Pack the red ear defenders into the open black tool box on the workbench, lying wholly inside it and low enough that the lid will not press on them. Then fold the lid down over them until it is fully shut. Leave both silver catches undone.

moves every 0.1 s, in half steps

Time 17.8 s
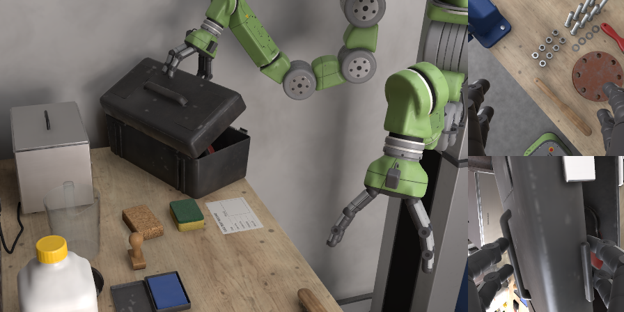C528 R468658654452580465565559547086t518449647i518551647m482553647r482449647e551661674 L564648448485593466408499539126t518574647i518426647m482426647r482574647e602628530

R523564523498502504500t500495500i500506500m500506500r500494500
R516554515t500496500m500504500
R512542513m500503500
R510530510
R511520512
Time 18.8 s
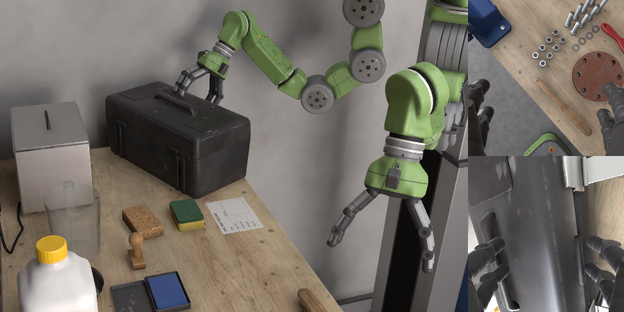C528 R475674661450579465565561546096t518444647i518556647m482556646r482445647e565672676 L564648448485593466408499539126t518574647i518426647m482426647r482574647e602629530

R512508513m500498500
hold
hold
hold
R510476510t500494500i500505500m500506500r500494500
R516448518t500489500i500511500m500512500r500489500
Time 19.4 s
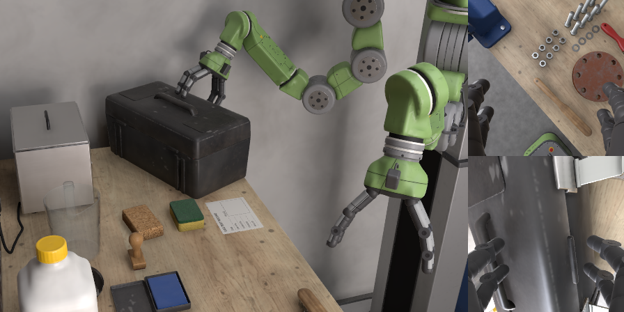C528 R476673662450580465565561546098t518443647i518557647m482556646r482443647e567672677 L564648448485593466408499539126t518574647i518426647m482426647r482574647e602629530

R521428524502500496500t500488500i500512500m500513500r500488500
R523418523502500493500
R518426517502500496500r500496500
R511446512i500501500
R505470506502500499500
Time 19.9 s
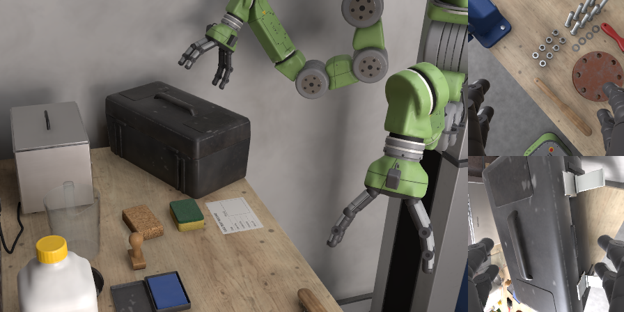C528 R481654667453581466566558547122t518431647i518569647m482569646r482431647e561661679 L564648448485593466408499539126t518574647i518426647m482426647r482574647e602629530

hold
hold
hold
hold
hold
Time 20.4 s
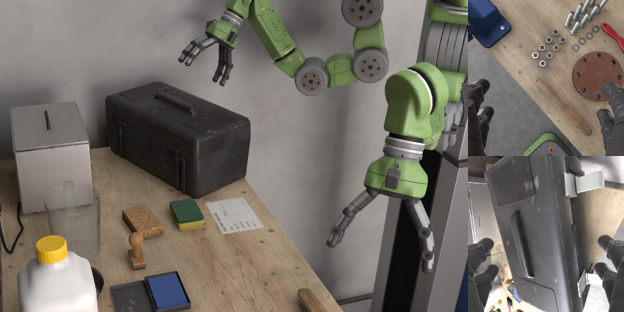C528 R481653667453582467567557547122t518431647i518569647m482569646r482431647e561659679 L564648448485593466408499539126t518574647i518426647m482426647r482574647e602629530

hold
hold
hold
hold
hold
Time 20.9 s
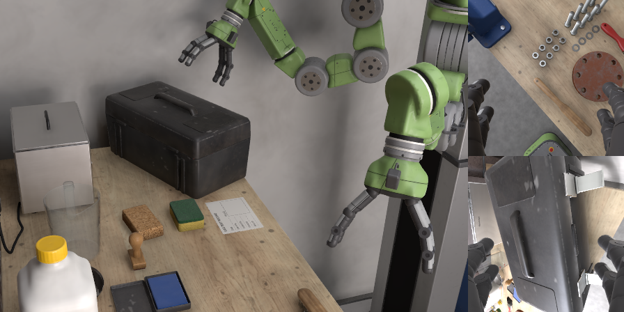C528 R481653667453582467567557547122t518431647i518569647m482569646r482431647e561659679 L564648448485593466408499539126t518574647i518426647m482426647r482574647e602629530

done
